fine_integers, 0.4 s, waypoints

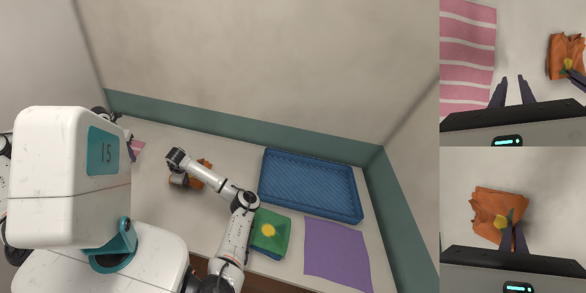R 525 20 48, 33 2 -94, -94 -5 -33, 6. L 499 279 131, 14 -14 -98, 26 -95 17, 30. Base. Camera -67 -245 887, 71 14 -69, 25 -96 7
52486,2019,4834,-20920,19762,-3380,624,49927,27894,13141,29525,4023,1785,3015,0,0,0

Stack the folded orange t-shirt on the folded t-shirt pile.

44608,-1556,10198,-21105,15653,-4676,704,49944,27888,13159,29534,4025,1789,3015,8,11,2
